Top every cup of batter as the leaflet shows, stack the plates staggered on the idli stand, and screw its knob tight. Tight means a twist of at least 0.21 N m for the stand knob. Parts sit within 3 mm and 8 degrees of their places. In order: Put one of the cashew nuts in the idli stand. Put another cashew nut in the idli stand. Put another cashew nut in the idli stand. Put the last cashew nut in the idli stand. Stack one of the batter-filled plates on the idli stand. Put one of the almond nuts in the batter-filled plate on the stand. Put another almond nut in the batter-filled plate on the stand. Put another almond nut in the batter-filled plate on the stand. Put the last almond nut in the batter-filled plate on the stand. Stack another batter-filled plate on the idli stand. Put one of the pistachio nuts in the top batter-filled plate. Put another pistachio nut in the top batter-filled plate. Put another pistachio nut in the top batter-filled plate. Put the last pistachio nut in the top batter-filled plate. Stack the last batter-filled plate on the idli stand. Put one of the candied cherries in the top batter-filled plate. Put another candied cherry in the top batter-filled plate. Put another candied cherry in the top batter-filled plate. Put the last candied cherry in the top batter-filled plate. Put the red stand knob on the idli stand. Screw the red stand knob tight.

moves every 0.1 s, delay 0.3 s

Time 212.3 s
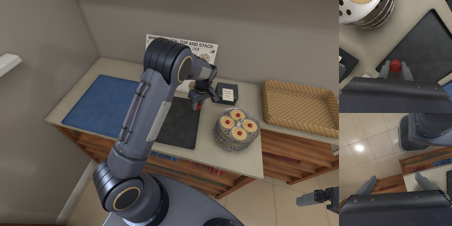C554 R601617254500600500411500546110e562533191 L540656373500600500413500451030e501551323 E527554

L545469467500446500500
L542473469500449500500
L537478473500453500500
L530484478500459500500
L521491485500468499500
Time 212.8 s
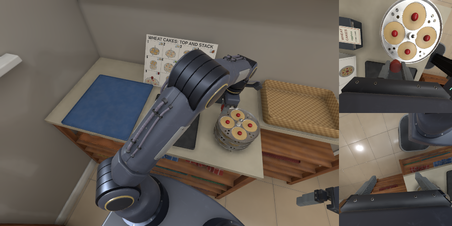C554 R601617254500600500411500546110e562533191 L565638355500600500494500400030e515548303 E527554

L514496489500477499500e513508487
L508500493500486500500e513509487
L504503495500492500500e512509488
L501504498e507506493
L499503500
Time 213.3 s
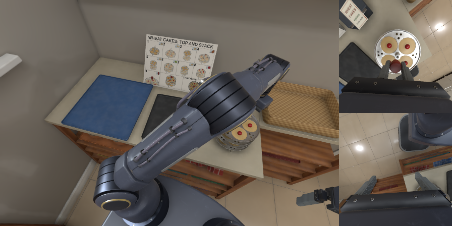C554 R601617254500600500411500546110e562533191 L579631345500600500555500417030e524552293 E527554

hold
hold
hold
hold
hold
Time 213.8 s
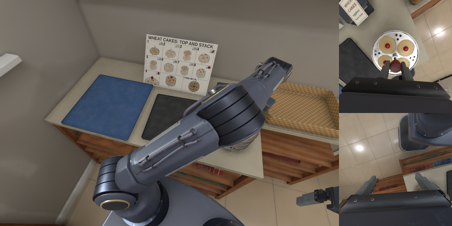C554 R601617254500600500411500546110e562533191 L581633344500600500561500421030e527555290 E527554

L498499500
L497499500
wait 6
L499501499
L499503499
L499505499
L499505500
L499505500
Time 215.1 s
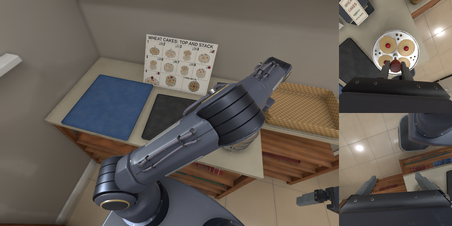C554 R601617254500600500411500546110e562533191 L581633344500600500561500421030e527555290 E527554

L499505500
L499505499
L499504499
L499504499
L499504500
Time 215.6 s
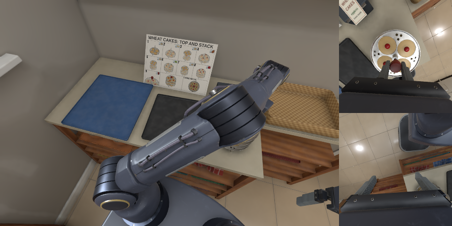C554 R601617254500600500411500546110e562533191 L581636344500600500561500421030e528556290 E527554

L499505500
L499505500
L499504499
hold
L499499500
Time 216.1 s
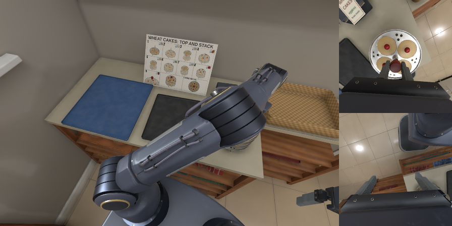C554 R601617254500600500411500546110e562533191 L581639344500600500561500421030e529556290 E527554

hold
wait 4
L500500500500524500500
L500500500500548499500
L500500500500561499500
L499500500500563500500
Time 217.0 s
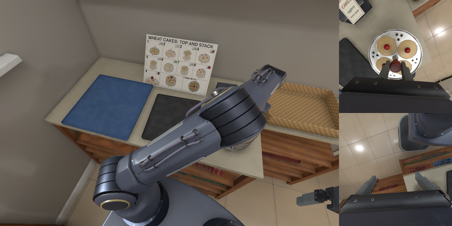C554 R601617254500600500411500546110e562533191 L581640344500600500561500421030e529557290 E527554

L499500500500562500500
L500500500500563500500
L500500499500562500500
L500500499500562499500
L500500499500562500500
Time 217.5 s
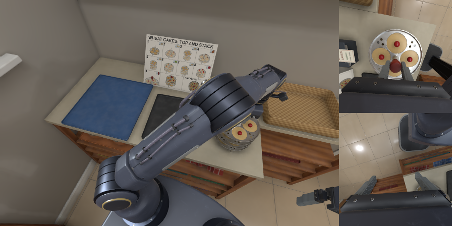C554 R601617254500600500411500546110e562533191 L581640344500600500470500405030e524554297 E527554

L500500499500562500500
L500500499500561500500
L499500499500562500500
L499500499499562500500
L499500499500563500500
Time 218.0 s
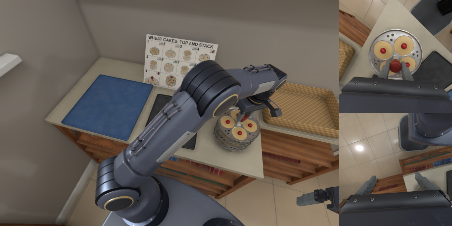C554 R601617254500600500411500546110e562533191 L581640344500600501402500482030e520553304 E527554

L499500499500562500500
L499500499500561500500
L499500499500562500500
L499500499500561500500
L499500499500562500500
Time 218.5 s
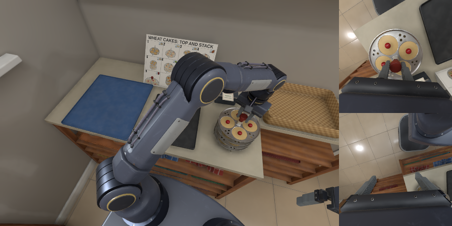C554 R601617254500600500411500546110e562533191 L581640344501600500439500579030e515553312 E527554

L499500499501563500500
L499500499501562500500
L499500499501561500500
L498500499501562500500
L498500499500561500500
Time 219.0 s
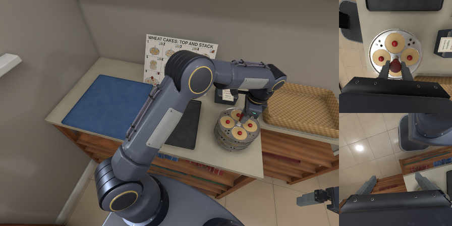C554 R601617254500600500411500546110e562533191 L581640344500600500543500590030e511556320 E527554

L498501499500561500500
L498501500500562499500
L499501500500561500500
L499501500500562500500
L499501500500561500500
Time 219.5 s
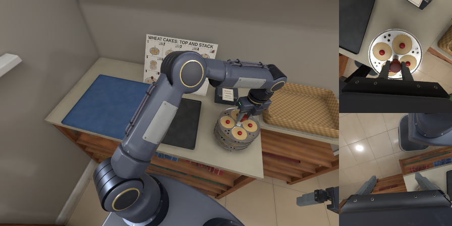C554 R601617254500600500411500546110e562533191 L581640344500600500600500504030e508559326 E527554

L499501500500557500500
L499501500500537500500
hold
hold
hold
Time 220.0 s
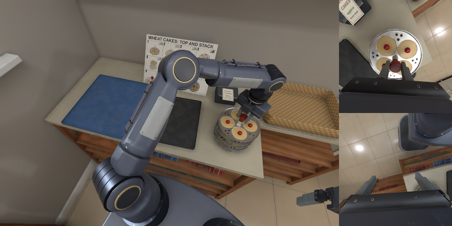C554 R601617254500600500411500546110e562533191 L581640344500600500552500415030e506563331 E527554

L499499500500500500500
hold
hold
hold
L499499499500500500500
hold
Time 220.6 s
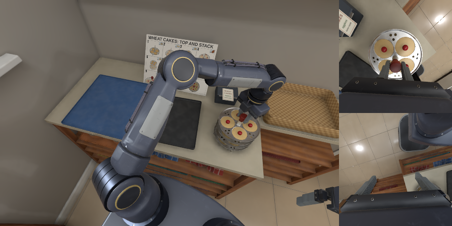C554 R601617254500600500411500546110e562533191 L581640344500600500540500408030e505564332 E527554

hold
hold
L499499500500500500510
L499499500500500500509
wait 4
L499500499500494500500
L499500499500473500500
L499499499500451499500
